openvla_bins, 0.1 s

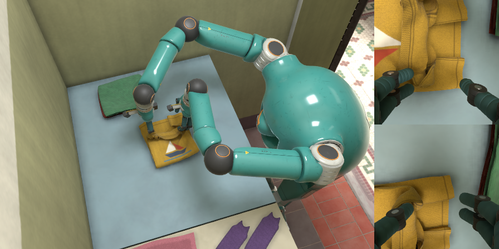R -161 -11 1503, -6 39 92, -36 -87 34, 60, tips 0 -39 145, 12 38 147, -12 38 147. L -29 -24 1515, -27 43 86, -27 -89 36, 60, tips 0 39 145, 12 -38 147, -12 -38 147. Base. Camera 1340, -2 -55 -84

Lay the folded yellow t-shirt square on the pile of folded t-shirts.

128 129 127 131 127 128 123 128 128 128 128 128 128 128 128 128 129 129 127 131 128 128 123 128 128 128 128 128 128 128 128 128 128 128 128
